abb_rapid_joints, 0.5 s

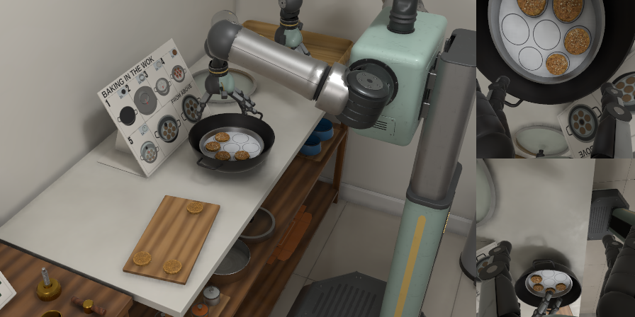R joints 126 50 -122 121 -76 17 -24, 455 -265 203, 0 0 -100, -100 -1 0, 126, tips 0 -74 145, 23 100 132, 0 74 147, -23 100 132. L joints 106 7 -113 81 -71 21 17, 557 10 139, -5 -2 -100, 83 55 -5, 126, tips 0 76 145, 23 -103 129, 0 -74 147, -23 -103 129. Torso joints 746. Base. Camera -202 1440 1150, 35 -72 -59, -89 -45 1
T_ROB_R: MoveAbsJ [125.7,50.1,-121.7,121.2,-75.9,17.2,-23.7], vmax, fine, tool0;
T_ROB_R: g_MoveTo 126.1;
T_ROB_R: Set_thumb [0.0,-74.0,145.4];
T_ROB_R: Set_index [23.0,99.9,131.6];
T_ROB_R: Set_middle [0.0,74.1,146.8];
T_ROB_R: Set_ring [-23.0,100.0,131.6];
T_ROB_L: MoveAbsJ [105.5,6.9,-113.1,80.6,-70.8,21.3,17.2], vmax, fine, tool0;
T_ROB_L: g_MoveTo 126.1;
T_ROB_L: Set_thumb [0.0,75.8,144.9];
T_ROB_L: Set_index [23.0,-102.8,128.8];
T_ROB_L: Set_middle [0.0,-73.6,146.8];
T_ROB_L: Set_ring [-23.0,-102.9,128.8];
Set_torso [745.6];
Set_base [0.0,0.0,0.0];

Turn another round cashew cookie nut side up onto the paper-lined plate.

T_ROB_R: MoveAbsJ [125.7,50.0,-121.6,121.2,-75.9,17.2,-23.5], vmax, fine, tool0;
T_ROB_R: g_MoveTo 125.6;
T_ROB_R: Set_thumb [0.0,-75.0,145.1];
T_ROB_R: Set_index [23.0,102.2,130.2];
T_ROB_R: Set_middle [0.0,73.9,147.0];
T_ROB_R: Set_ring [-23.0,102.3,130.1];
T_ROB_L: MoveAbsJ [106.7,13.7,-113.6,88.5,-70.1,19.0,13.3], vmax, fine, tool0;
T_ROB_L: g_MoveTo 114.6;
T_ROB_L: Set_thumb [0.0,65.5,145.1];
T_ROB_L: Set_index [23.0,-102.7,129.0];
T_ROB_L: Set_middle [0.0,-63.7,146.9];
T_ROB_L: Set_ring [-23.0,-102.7,129.3];
Set_base [0.1,-0.1,0.0];
